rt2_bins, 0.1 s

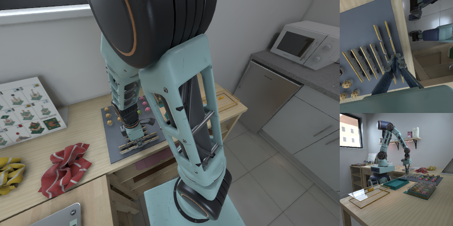R 334 144 39, 0 -1 -100, -100 -10 0, 2. Base. Camera -7 107 626, 62 -23 -75, -35 -93 0

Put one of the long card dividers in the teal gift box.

0 129 125 136 128 128 128 255 128 128 128
